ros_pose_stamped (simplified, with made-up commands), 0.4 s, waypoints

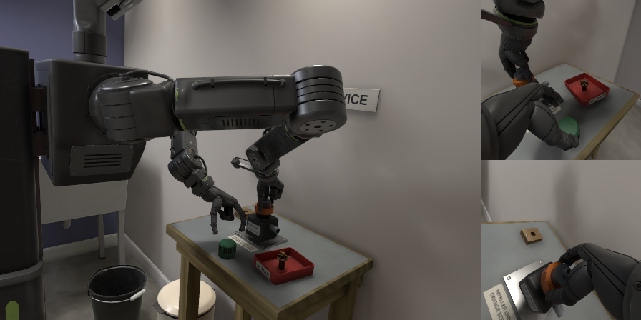R 496 -115 101, -3 2 -100, 90 44 -2, 46, tips 12 10 104, 20 67 105, 4 68 105, -8 36 47, -18 35 43. L 348 -149 74, -11 -49 -87, -98 22 0, 62, tips 13 -2 104, 19 -76 105, 5 -77 105, -8 -34 55, -18 -33 50. Camera -112 -748 421, 61 76 -21, 79 -61 9
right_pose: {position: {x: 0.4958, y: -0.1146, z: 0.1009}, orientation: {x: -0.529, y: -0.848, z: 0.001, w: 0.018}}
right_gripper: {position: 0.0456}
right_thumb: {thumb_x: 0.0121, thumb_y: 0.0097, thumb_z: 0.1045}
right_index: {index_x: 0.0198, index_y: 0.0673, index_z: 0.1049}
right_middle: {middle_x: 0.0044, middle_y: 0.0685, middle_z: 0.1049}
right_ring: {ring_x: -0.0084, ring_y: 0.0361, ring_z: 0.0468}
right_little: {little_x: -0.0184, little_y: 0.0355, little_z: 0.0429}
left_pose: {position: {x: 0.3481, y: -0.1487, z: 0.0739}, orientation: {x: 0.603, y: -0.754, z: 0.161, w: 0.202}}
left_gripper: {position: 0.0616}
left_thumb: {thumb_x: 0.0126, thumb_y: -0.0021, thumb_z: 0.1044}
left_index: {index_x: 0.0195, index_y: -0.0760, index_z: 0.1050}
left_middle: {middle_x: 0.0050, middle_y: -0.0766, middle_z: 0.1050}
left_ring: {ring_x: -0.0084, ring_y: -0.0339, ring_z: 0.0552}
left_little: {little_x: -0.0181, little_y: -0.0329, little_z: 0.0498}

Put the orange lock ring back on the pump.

right_pose: {position: {x: 0.4960, y: -0.1156, z: 0.0999}, orientation: {x: -0.877, y: -0.480, z: -0.009, w: 0.013}}
right_gripper: {position: 0.0307}
right_thumb: {thumb_x: 0.0170, thumb_y: 0.0555, thumb_z: 0.0865}
right_index: {index_x: 0.0174, index_y: 0.0421, index_z: 0.0982}
right_middle: {middle_x: 0.0044, middle_y: 0.0442, middle_z: 0.0970}
right_ring: {ring_x: -0.0084, ring_y: 0.0362, ring_z: 0.0465}
right_little: {little_x: -0.0178, little_y: 0.0346, little_z: 0.0430}
left_pose: {position: {x: 0.3480, y: -0.1492, z: 0.0738}, orientation: {x: 0.606, y: -0.752, z: 0.163, w: 0.201}}
left_thumb: {thumb_x: 0.0126, thumb_y: -0.0022, thumb_z: 0.1045}
left_index: {index_x: 0.0194, index_y: -0.0762, index_z: 0.1050}
left_middle: {middle_x: 0.0050, middle_y: -0.0767, middle_z: 0.1050}
left_ring: {ring_x: -0.0084, ring_y: -0.0338, ring_z: 0.0544}
left_little: {little_x: -0.0179, little_y: -0.0329, little_z: 0.0496}
